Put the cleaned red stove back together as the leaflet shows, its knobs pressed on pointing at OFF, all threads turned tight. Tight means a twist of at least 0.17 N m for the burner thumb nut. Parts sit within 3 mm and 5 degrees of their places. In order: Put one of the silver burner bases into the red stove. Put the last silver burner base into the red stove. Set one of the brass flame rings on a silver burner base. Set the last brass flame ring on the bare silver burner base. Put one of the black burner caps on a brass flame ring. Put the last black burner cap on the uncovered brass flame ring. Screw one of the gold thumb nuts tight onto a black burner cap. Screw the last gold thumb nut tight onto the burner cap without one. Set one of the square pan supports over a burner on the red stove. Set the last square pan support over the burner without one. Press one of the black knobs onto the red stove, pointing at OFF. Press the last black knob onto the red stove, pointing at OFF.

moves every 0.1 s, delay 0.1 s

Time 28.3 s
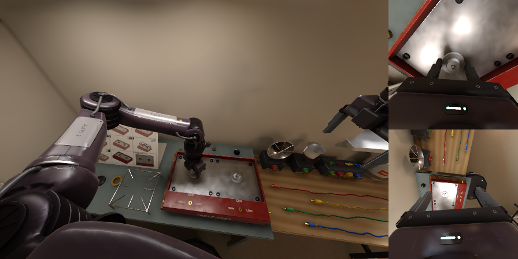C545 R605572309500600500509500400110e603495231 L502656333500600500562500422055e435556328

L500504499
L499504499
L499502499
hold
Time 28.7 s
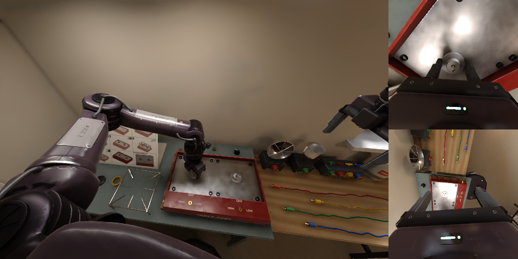C545 R605572309500600500509500400110e603495231 L502659333500600500562500422055e435558328

hold
L500500499500500500511
hold
hold
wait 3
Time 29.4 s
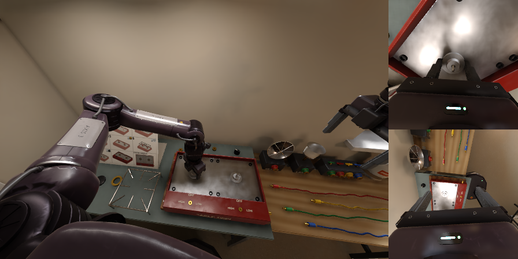C545 R605572309500600500509500400110e603495232 L502659333500600500562500422055e436558329

hold
hold
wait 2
L499490500
L496480500500500500503
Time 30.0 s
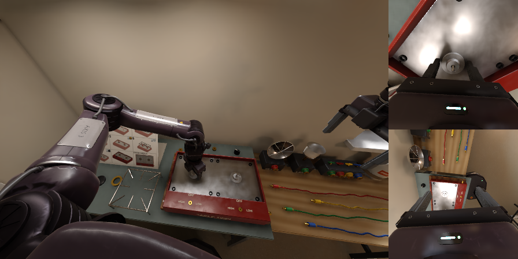C545 R605572309500600500509500400110e603495232 L502658333500600500562500422066e436558328

L483474498
L468475497e468484492
L452484497e456488484
L440495496e446496476
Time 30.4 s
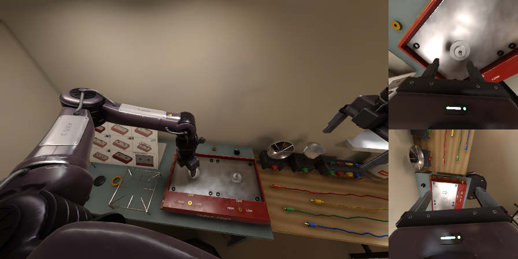C545 R605572308500600500509500400110e602494231 L492648333500600500562500422069e427552326

L435500496e444500467
L435500497e447500462
L436500496e451502457
L436500496e455503452
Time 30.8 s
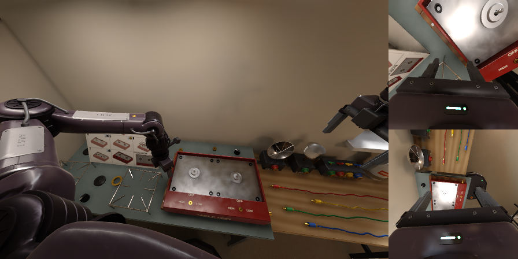C545 R605572309500600500509500400110e603495232 L465648332500600500562500422069e403551312

L436499496
L436499496
L436499497
L435500497
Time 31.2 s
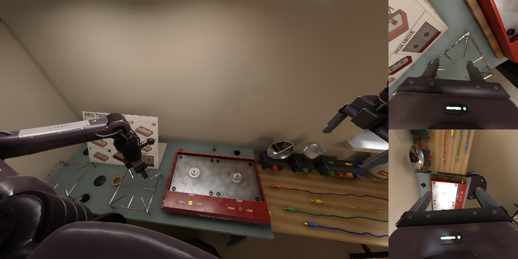C545 R605572309500600500509500400110e603495232 L440648331500600500562500422069e385553289

L436500496e487507455
L439502496e491507462
L450513497e496503479
L462525497e499500493
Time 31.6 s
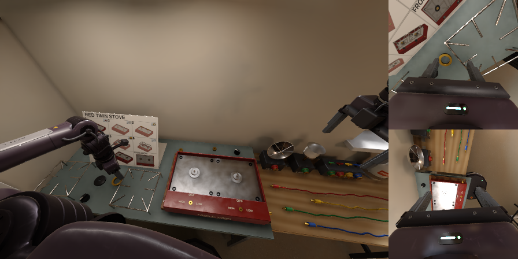C545 R605572309500600500509500400110e603495232 L409649329501600500563500422069e378556268

L477527499
L490521499
L497511499
hold
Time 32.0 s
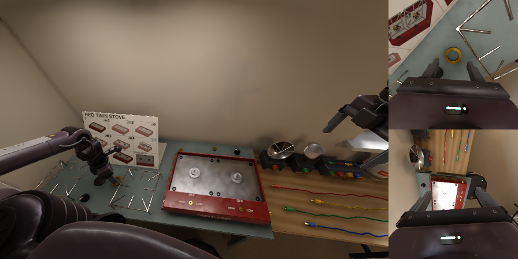C545 R605572309500600500509500400110e603495232 L400660329500600499562500422069e378555267

hold
hold
hold
hold
L502499499
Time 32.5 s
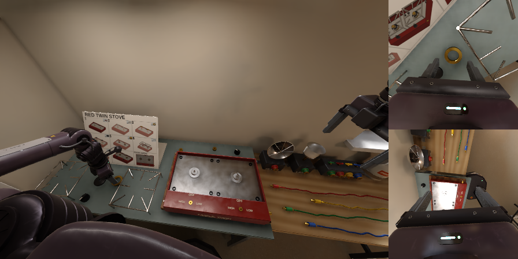C545 R605571309500600500509500400110e603495232 L399660329500600500562500422069e378555267

hold
hold
L501499499
hold
hold
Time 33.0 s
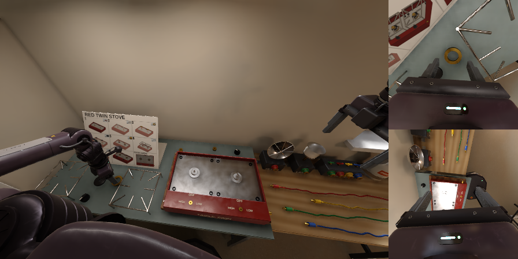C545 R605572309500600500509500400110e603495232 L400660329500600500562500422069e378555267

L500505499
L500511499
L500519499
L501524500
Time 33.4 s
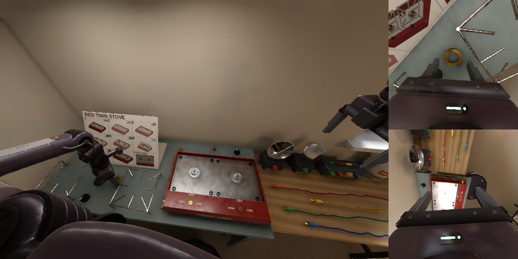C545 R605572309500600500509500400110e603495232 L400664329500600500562500422069e378555269

L500521499
L500514498501500500500
L500507498
hold
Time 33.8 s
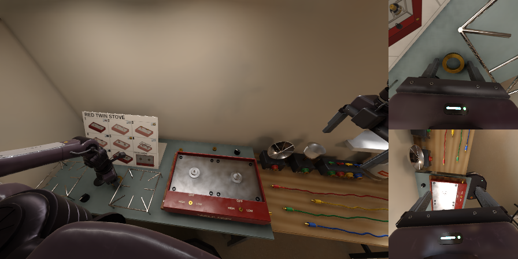C545 R605572309500600500509500400110e603495232 L400672329500600500562500422069e380555274

hold
L501498499500500500472
hold
hold
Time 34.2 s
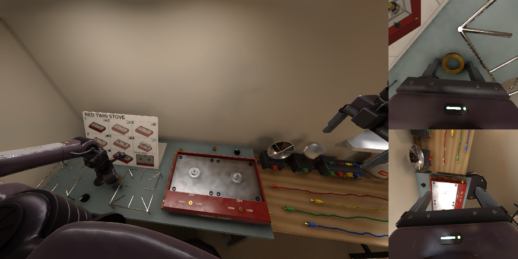C545 R605572309500600500509500400110e603495232 L400672329500600500562500422069e380555275

hold
hold
hold
hold
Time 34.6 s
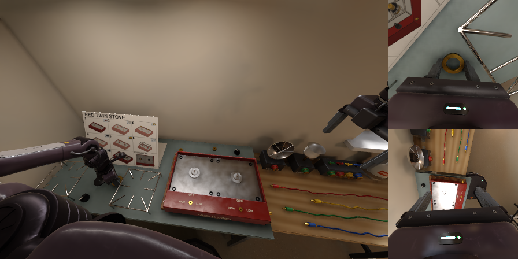C545 R605572309500600500509500400110e603495232 L400672329500600500562500422053e380555275

hold
L500490499
L501479499
L502462499
L506450498
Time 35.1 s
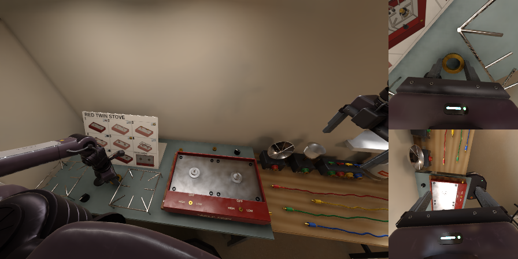C545 R605572309500600500509500400110e603495232 L400666329500600500562500422053e379555272

L519451498
L534460499
L549476499
L559490499
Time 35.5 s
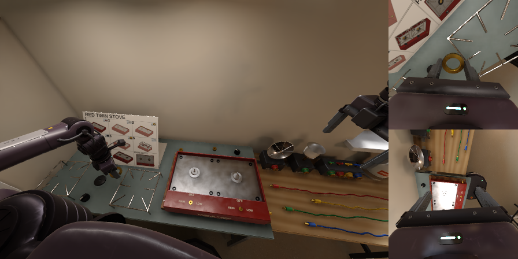C545 R605571309500600500509500400110e603495233 L408648329500600501562501422053e378554267

L562497498
L562499498
L562499498
L562499498
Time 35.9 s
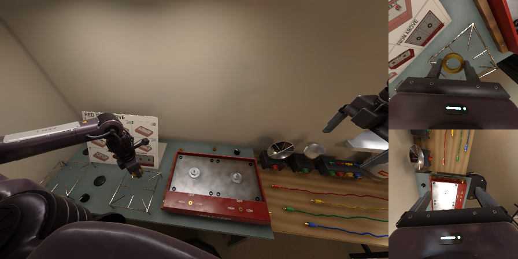C545 R605572309500600500509500400110e603495232 L438646329499600500562500422053e382553283

L562499497e534497554
L562499498e540496553
L562499499e547496551
L562499498
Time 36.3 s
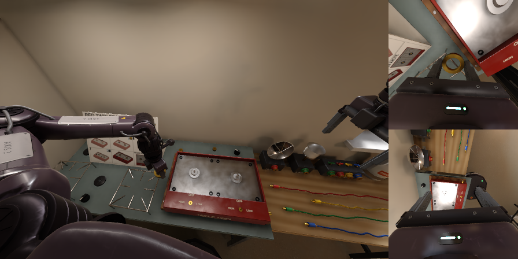C545 R605572309500600500509500400110e603495232 L465646329500600500562500422053e397553306

L562498498
L562499497e559497534
L562499498e563492527
L562499499e562495521
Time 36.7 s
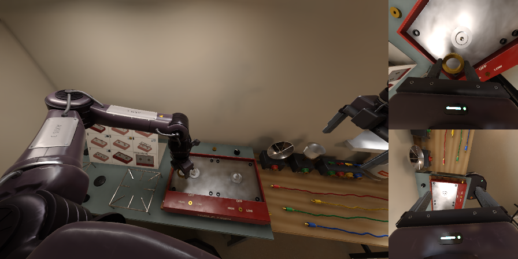C545 R605572309500600500509500400110e603495232 L492647328499600500563500422053e421552324

L561499498e561500514
L561498498
L561499498e562498502
L561499498e562494497
